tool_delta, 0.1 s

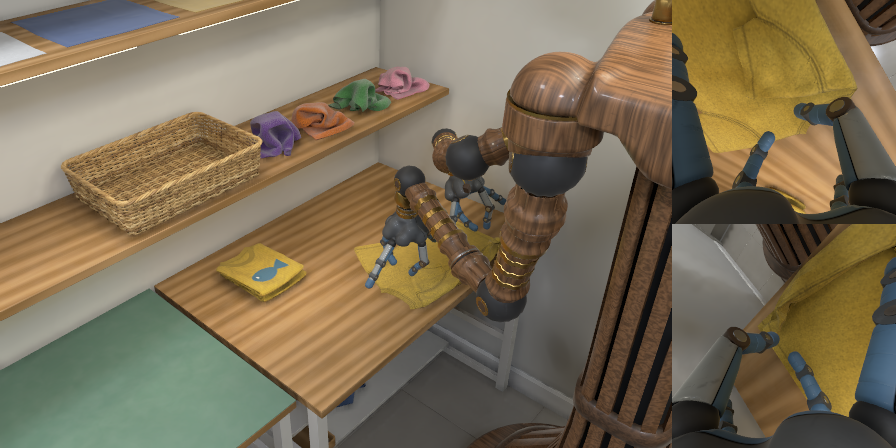R 417 1131 1685, 38 85 -37, -61 53 59, 26, tips 0 -23 179, 146 0 158, 0 23 179, -146 0 157. L 161 1132 1488, -3 100 3, 72 4 -69, 48, tips 0 33 179, 146 0 158, 0 -34 179, -146 0 157. Base. Camera 1196, -2 55 83, 100 3 0

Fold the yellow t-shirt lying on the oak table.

R499507489494501500501t500500500i500500500m500500500r500500500 L504480496500500500490t500498500i500500500m500503499r500500500 B500500500
